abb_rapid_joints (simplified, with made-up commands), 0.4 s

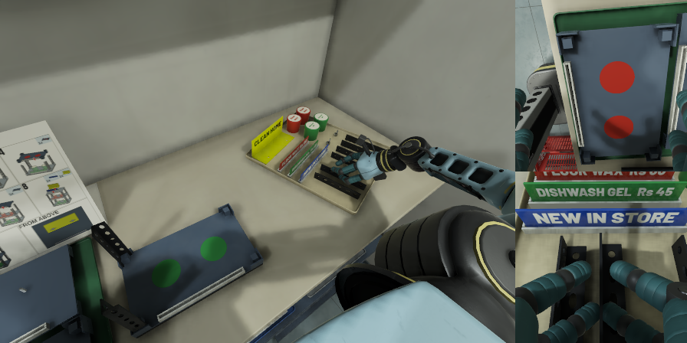R joints 110 122 -129 92 -59 39 -155, 356 -585 903, 69 16 -71, 23 -97 1, 14, tips 19 -15 131, 19 15 131, -19 7 128, -19 -7 128. L joints 93 101 -84 124 -81 96 14, 333 397 1057, -1 -8 -100, 99 -17 0, 112, tips 19 66 131, 19 -66 131, -19 -66 131, -19 66 131. Torso joints 744. Base. Head -39 46. Camera 114 -52 1445, 54 -44 -72, -63 -78 0
T_ROB_R: MoveAbsJ [109.7,122.0,-128.5,92.3,-58.9,38.8,-154.6], v10, fine, tool0;
T_ROB_R: g_MoveTo 13.6;
T_ROB_R: Set_thumb [18.6,-15.0,131.2];
T_ROB_R: Set_index [18.6,14.8,130.9];
T_ROB_R: Set_middle [-18.6,6.7,128.2];
T_ROB_R: Set_ring [-18.6,-7.2,128.5];
T_ROB_L: MoveAbsJ [92.9,100.6,-84.0,123.8,-80.7,96.4,14.2], v10, fine, tool0;
T_ROB_L: g_MoveTo 111.7;
T_ROB_L: Set_thumb [18.6,66.1,131.0];
T_ROB_L: Set_index [18.6,-66.1,131.0];
T_ROB_L: Set_middle [-18.6,-66.1,131.0];
T_ROB_L: Set_ring [-18.6,66.1,131.0];
Set_torso [743.7];
Set_base [0.0,0.0,0.0];
Set_head [-39.1,46.0];

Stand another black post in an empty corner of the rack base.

T_ROB_R: MoveAbsJ [92.6,119.3,-108.1,108.2,-75.2,50.8,-133.9], v300, fine, tool0;
T_ROB_R: g_MoveTo 14.1;
T_ROB_R: Set_thumb [18.6,-15.3,131.3];
T_ROB_R: Set_index [18.6,14.9,131.1];
T_ROB_R: Set_middle [-18.6,-4.3,122.4];
T_ROB_R: Set_ring [-18.6,4.1,122.8];
T_ROB_L: MoveAbsJ [92.8,100.6,-84.1,123.8,-80.8,96.2,14.1], v10, fine, tool0;
Set_torso [744.7];
